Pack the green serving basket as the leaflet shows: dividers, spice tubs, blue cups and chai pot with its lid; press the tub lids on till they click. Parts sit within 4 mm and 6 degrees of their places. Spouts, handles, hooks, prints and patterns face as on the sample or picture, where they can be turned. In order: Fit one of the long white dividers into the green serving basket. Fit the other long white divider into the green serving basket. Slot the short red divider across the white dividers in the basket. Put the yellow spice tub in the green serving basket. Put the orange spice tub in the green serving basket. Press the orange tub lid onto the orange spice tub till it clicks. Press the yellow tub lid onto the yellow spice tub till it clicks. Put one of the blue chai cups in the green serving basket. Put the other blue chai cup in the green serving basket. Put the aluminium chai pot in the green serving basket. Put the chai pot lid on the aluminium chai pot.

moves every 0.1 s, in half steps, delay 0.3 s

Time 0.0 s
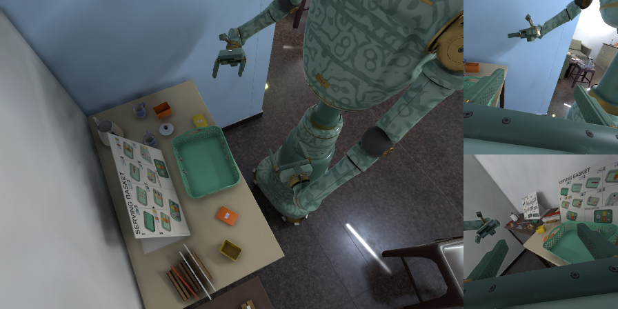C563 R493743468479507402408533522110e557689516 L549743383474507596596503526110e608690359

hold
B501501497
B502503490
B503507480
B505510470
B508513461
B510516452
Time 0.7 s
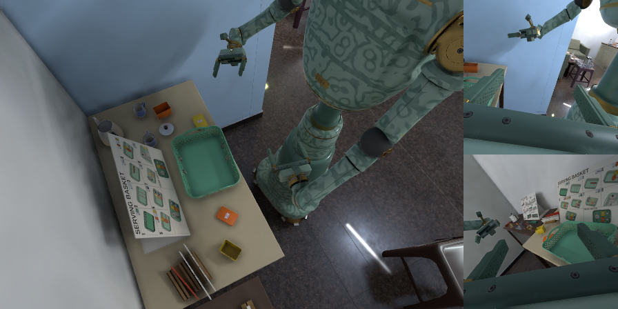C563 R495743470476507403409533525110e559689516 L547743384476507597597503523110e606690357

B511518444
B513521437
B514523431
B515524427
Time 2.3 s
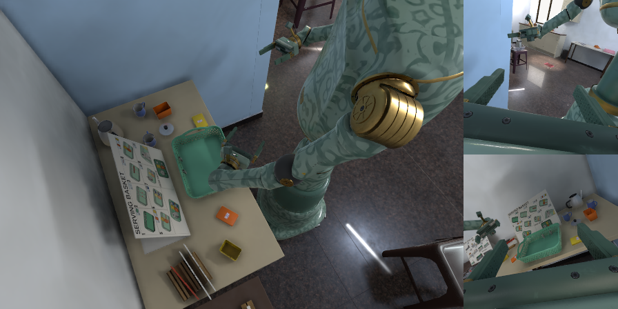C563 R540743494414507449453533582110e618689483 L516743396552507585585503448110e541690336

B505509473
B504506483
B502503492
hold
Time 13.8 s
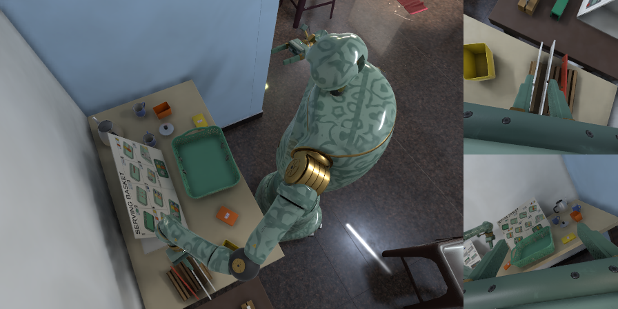C563 R550743495408507462466533588110e652743465 L465792282535583456421500439024e509725276

L506520495
L512542492
L518566487
L523580483
L524578476e520538511
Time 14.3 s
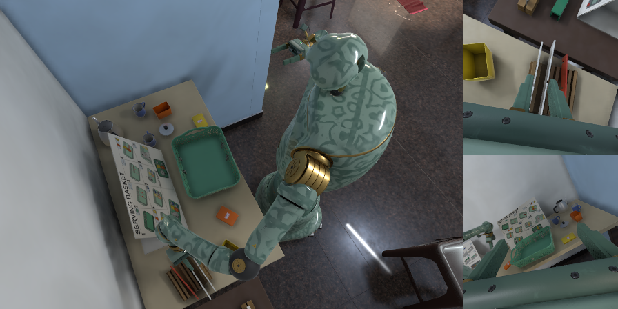C563 R550743495408507462466533588110e652743465 L466795282535583456421500439024e510727277

L523566475500500503500
L519548479
L513532484
L508516493
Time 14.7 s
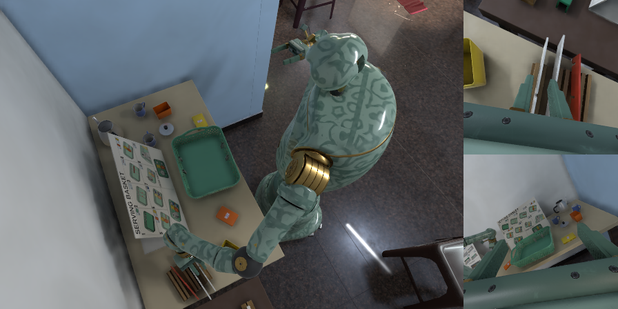C563 R550743495408507462466533588110e652743465 L470810278535583456421500439024e512733279

hold
hold
hold
L500500500500500500476
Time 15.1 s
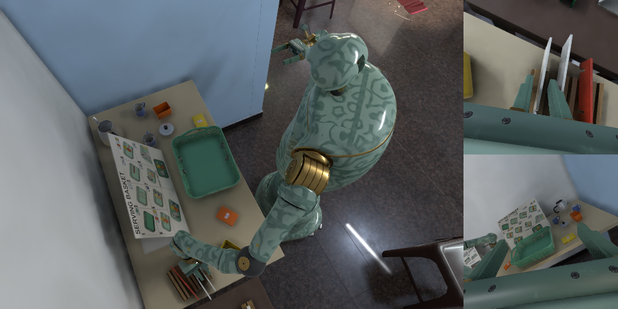C563 R550743495408507462466533588110e652743465 L473818275534583456421499438024e515736280

hold
hold
hold
hold
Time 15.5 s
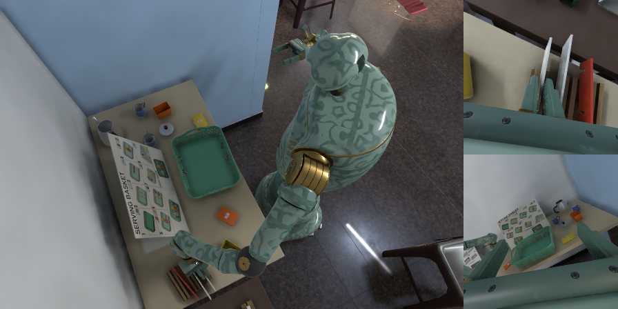C563 R550743495408507462466533588110e652743465 L473818275534583456421499439003e515736279

hold
L500478500
L498454501
L500430506500502500500
L499414514502506499500
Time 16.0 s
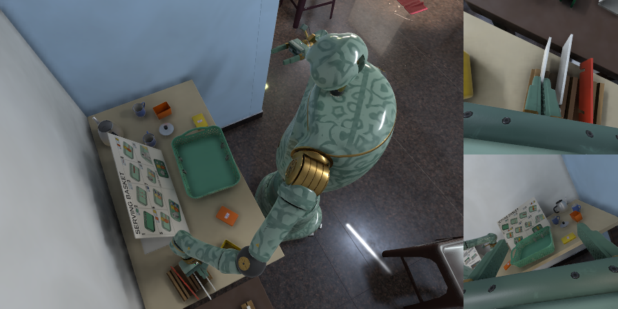C563 R550743495408507462466533588110e652743465 L473817275534583456421499439003e515736280

L495416528502514499500
L493432543502520499500
L490458562502528499500
L489480573502534499500
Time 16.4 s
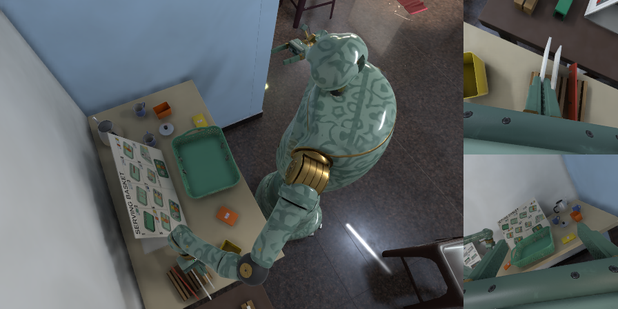C563 R550743495408507462466533588110e652743465 L473800278531583454418499443003e515725272

L487494580503536500500
L487498583503538500500
L488500581503538500500
L487502583503538500500
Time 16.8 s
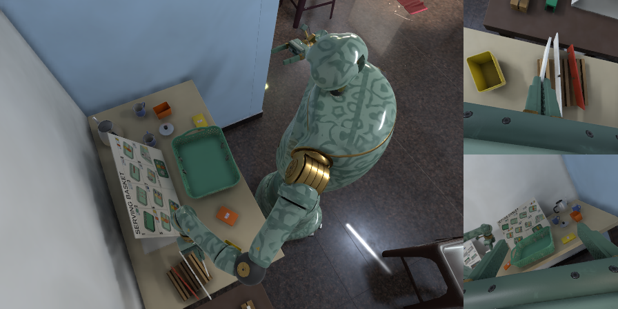C563 R550743495408507462466533588110e652743465 L471794291521584450408500461003e513725273

L487502583503538500500
L488500581503536500500e487536540
L490500583503536500500
L488502584503538500500e480524544
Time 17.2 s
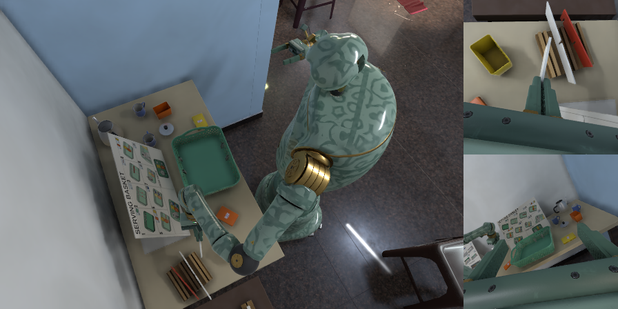C563 R550743495408507462466533588110e652743465 L467794310504585447400500492003e508733283

L487502583503538500500e477514544
L487500583504538499500
L488500584504538499500
L491500584503538497500
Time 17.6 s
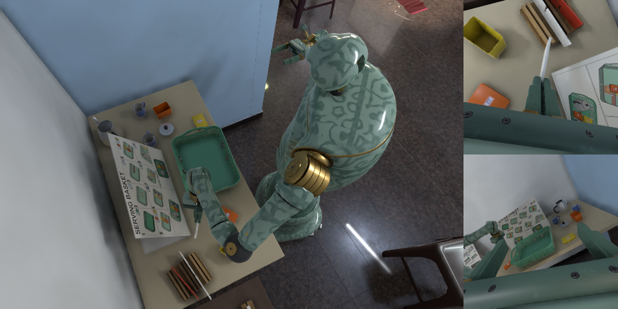C563 R550743495408507462466533588110e652743465 L465794329490586450402501520003e504739292

L488500584502538499500
L488500584503538500500
L490500583504538499500
L491500584503536497500
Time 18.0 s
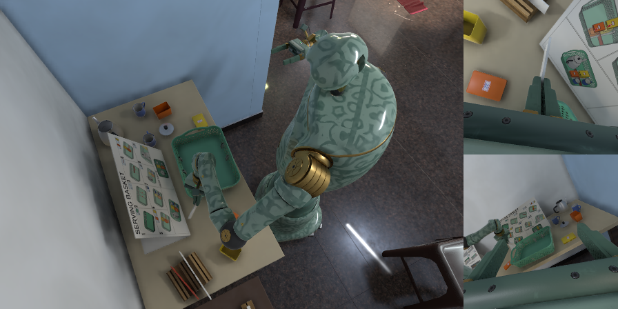C563 R550743495408507462466533588110e652743465 L463794345479587455410501544003e502742301

L489502586503538497500
L489500586503538497500
L491500584503538497500
L491500584502538499500
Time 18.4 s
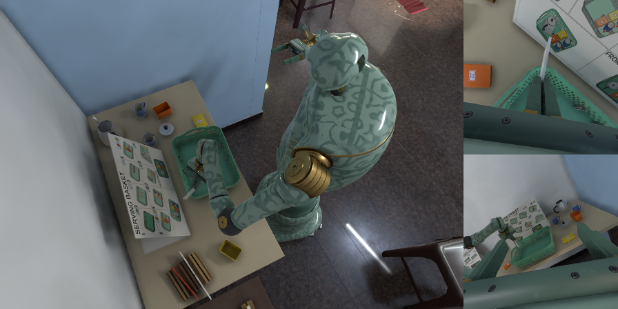C563 R550743495408507462466533588110e652743465 L460795365468588465429502570003e499746315

L491500582502536499500
L493500577503534497500e498504547
L494500561503526497500e502506536
L497500539502518499500
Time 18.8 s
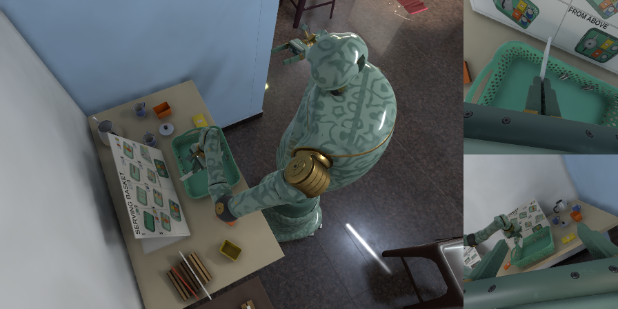C563 R550743495408507462466533588110e652743465 L458795381462589474448502585003e497746323

L499500520501510502500
hold
hold
hold
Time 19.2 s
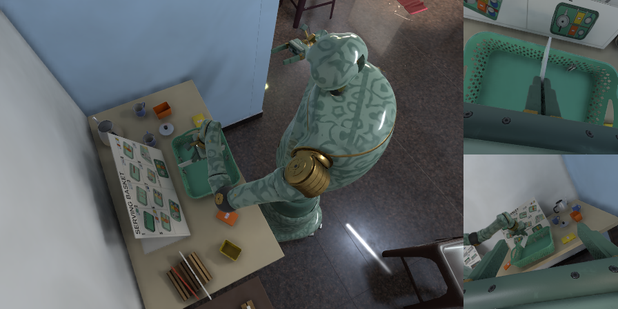C563 R550743495408507462466533588110e652743465 L457795393459589482464502593003e496746332

L501524502502500499500
L500546503503502497500
L501552502
L501546502
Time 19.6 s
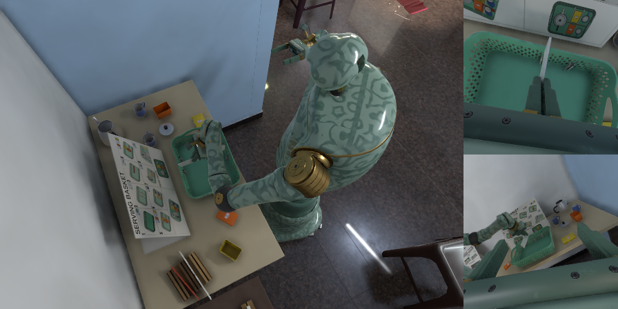C563 R550743495408507462466533588110e652743465 L457795394458589483465501594003e496747332

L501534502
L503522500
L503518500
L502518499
